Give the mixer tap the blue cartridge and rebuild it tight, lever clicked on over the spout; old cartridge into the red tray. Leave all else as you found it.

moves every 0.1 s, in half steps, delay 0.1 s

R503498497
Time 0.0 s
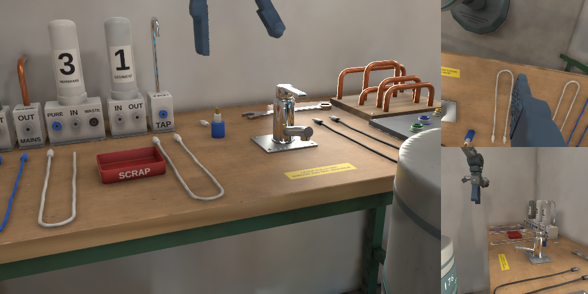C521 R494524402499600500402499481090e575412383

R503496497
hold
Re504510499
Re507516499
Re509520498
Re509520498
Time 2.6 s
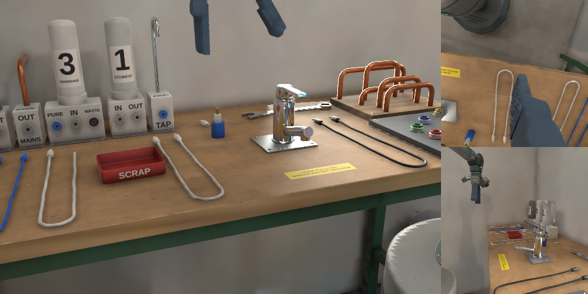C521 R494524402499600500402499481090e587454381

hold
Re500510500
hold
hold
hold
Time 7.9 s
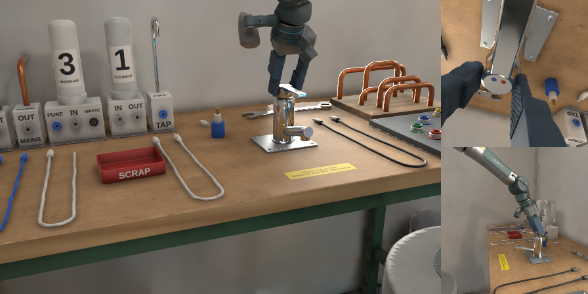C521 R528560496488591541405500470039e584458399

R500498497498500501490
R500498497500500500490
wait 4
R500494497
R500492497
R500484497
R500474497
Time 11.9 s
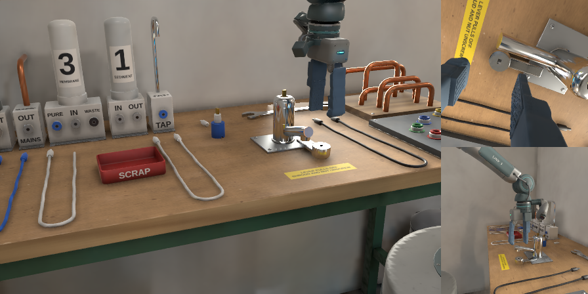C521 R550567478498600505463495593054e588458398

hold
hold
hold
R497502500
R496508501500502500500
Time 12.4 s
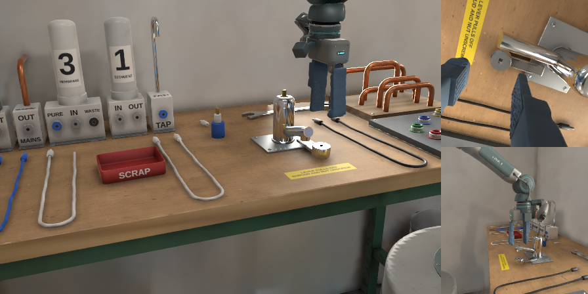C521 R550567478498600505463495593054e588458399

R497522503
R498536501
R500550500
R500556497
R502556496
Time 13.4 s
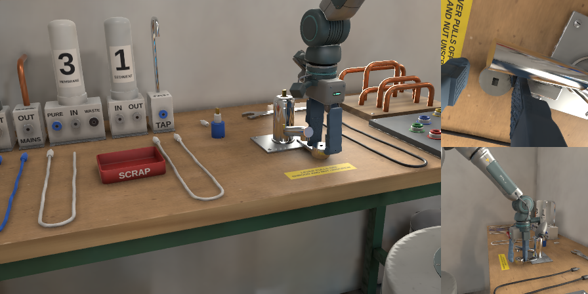C521 R550588477498600505463495593054e583461409

R503498497
R503498497500500500460
R502498499500500500460
R502498499500500500460
R502498499500500500460
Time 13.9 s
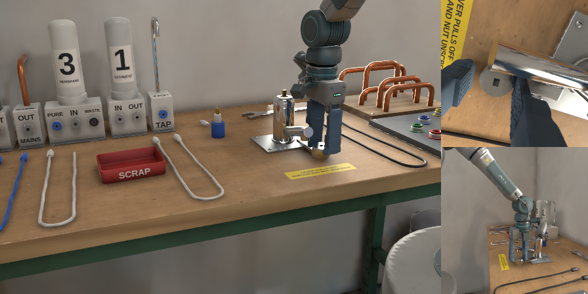C521 R550588477498600505463495593038e583461409

R502498499500500500490
R500498497500500500490
R500498497500500500490
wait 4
R502488499
R503478495
R509462485
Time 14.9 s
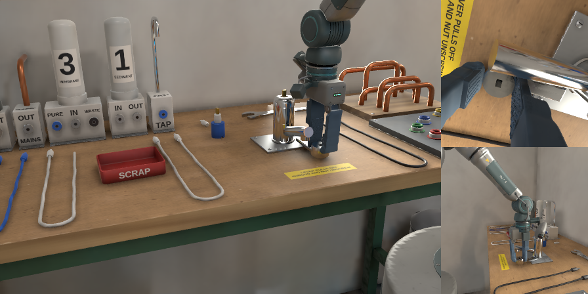C521 R550587477498600505463495593038e584461407

R515448477
R515440474
R513440479
R504438486500496500500
R494436492499488498500
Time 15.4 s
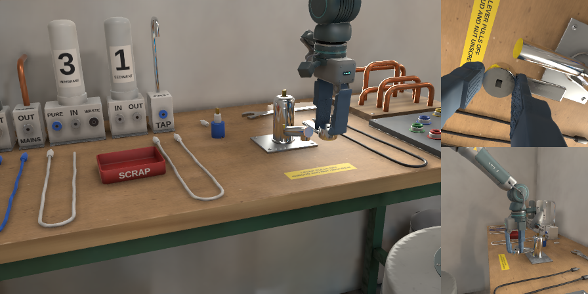C521 R553573472498600505463495593038e590457395

R475446492500468497500
R459460487500444497500
R442476480500420497500
R430490475497402497500
R426498470497392497500
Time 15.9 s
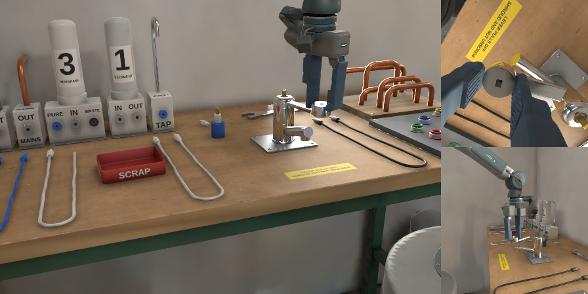C521 R542562468499600504423496564038e588457393

R428504466497390497500
R431514463497390500500
R434530464497390500500
R440550464497392500500
R446564466497396500500
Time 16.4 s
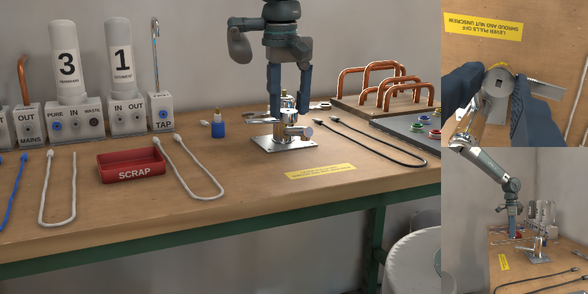C521 R523567459500600502406501466038e580459397

R459570472496414501500
R471568477496434501500
R484558487498460501500
R495546494500482500500
R500528497
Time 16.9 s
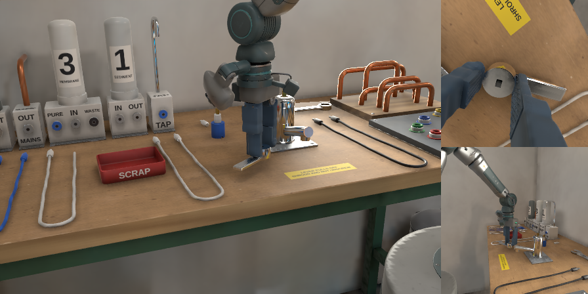C521 R514585454500600500443500418038e570463403

R502512499
R502502499501500502500
hold
hold
R502500499498500501516
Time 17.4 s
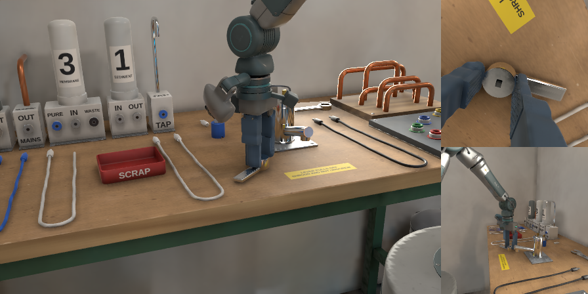C521 R514588454500600501444501417038e569463404

hold
hold
hold
hold
R503496497
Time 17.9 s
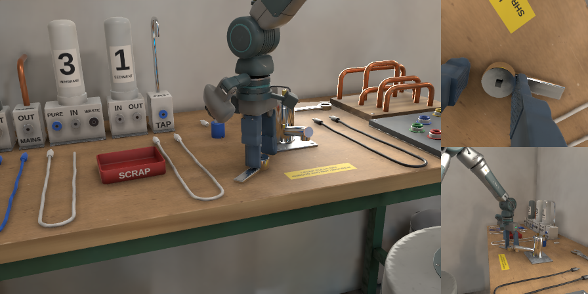C521 R514589454500600500444500417054e569463404

hold
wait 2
R500496497
R501492494
R501476494
R502460496
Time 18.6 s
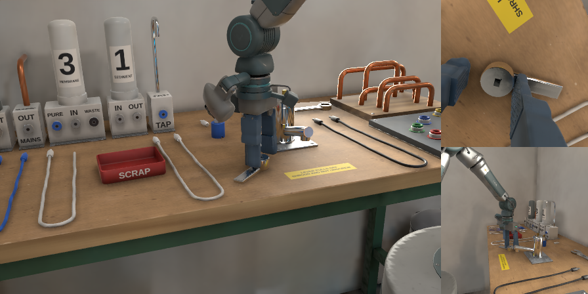C521 R513587453500600500444500417054e570463403

R502452496503494497500
R502456493508486494500
R502472490515474487500
R504490486520462481500
R506502485525452474500
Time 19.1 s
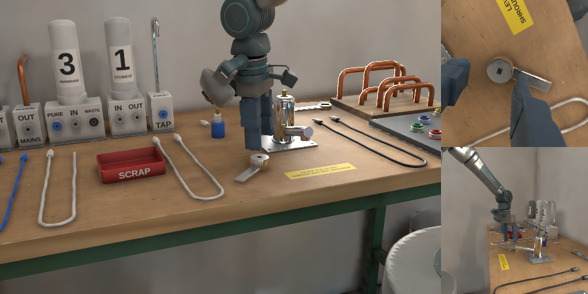C521 R513578451507599511461513409054e572460397

R507504484526444468500
R507504486524442463500
R510504490523444458500
R511502491522448454500
R511500491519450451500
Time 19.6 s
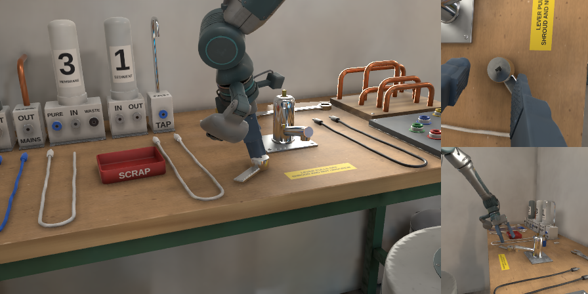C521 R515580447528587541521537409054e564462392

R509498492515452449500
R508498494512454446500
R506500495511458441500
R505500496510462440500
R503498497508468444500
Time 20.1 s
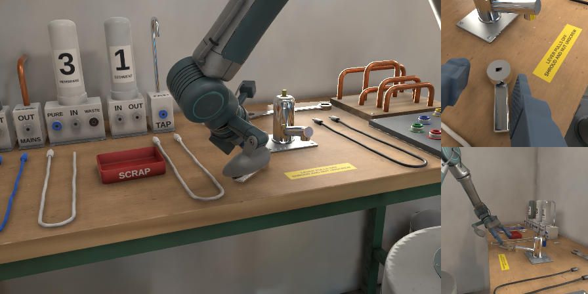C521 R517581446544561566572521433054e549469389

R502498496505476449500
R502498496504484463500
R500498497504492476500
R503496497502496490500
R502498499500498497500
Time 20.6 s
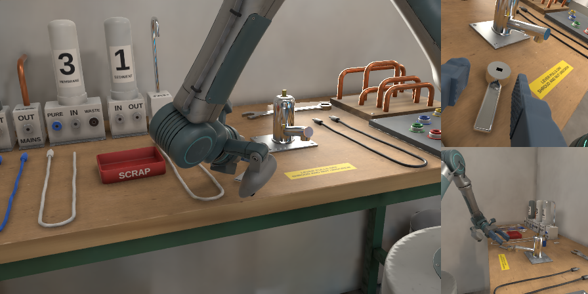C521 R516581446550544575584499445054e539475388

hold
hold
R505502503
R510506510501500502500
R517512517
R522516526
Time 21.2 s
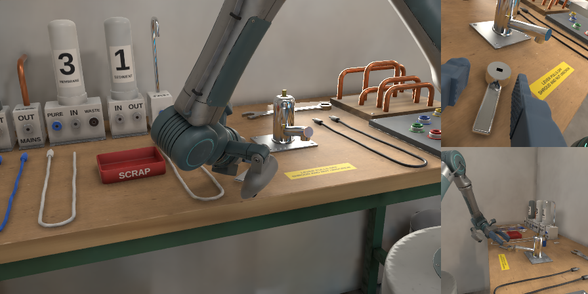C521 R518582447549544575584500445054e539475389

R521518532
R520516530
R512510524
R506506516
R502502509
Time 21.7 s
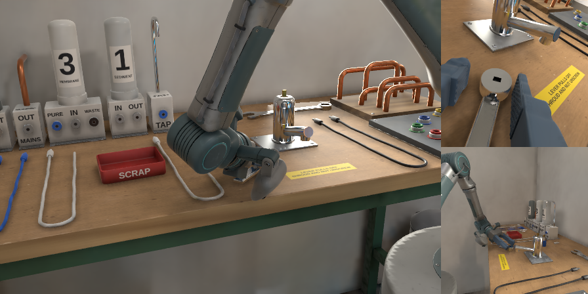C521 R522587455549544575584500445054e537477394

hold
hold
R503496497501500502460
R503496497501500502460
R502498499500500500460
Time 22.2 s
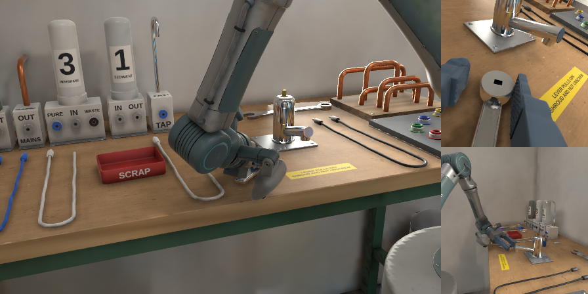C521 R522587456549544575584501445054e537477394

hold
R502498499500500500460
hold
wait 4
R502492499
R502484499
